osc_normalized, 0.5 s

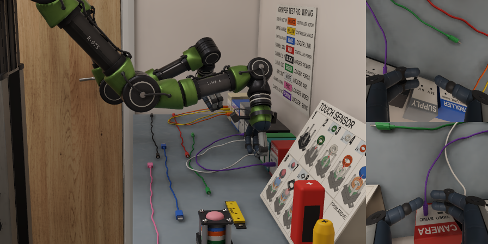R 650 -142 77, -6 11 -99, -13 99 11, 12, tips 0 -15 128, 12 15 130, -12 15 131. L 572 311 112, 25 1 -97, -33 94 -7, 25, tips 0 21 129, 12 -20 131, -12 -20 131. Base. Camera 377 -1596 527, 4 97 -23, 100 -4 1

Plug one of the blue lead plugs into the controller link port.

[-0.025, 0.002, 0.009, -0.102, -0.058, -0.002, 0.77, 0.000, -0.006, 0.006, 0.000, 0.000, 0.000, 0.000, 0.000, 0.000, 0.000, 0.000, 0.000, 0.000, 0.000, 0.000, 0.61, 0.000, 0.000, 0.000, 0.000, 0.000, 0.000, 0.000, 0.000, 0.000, 0.000, 0.000, 0.000]
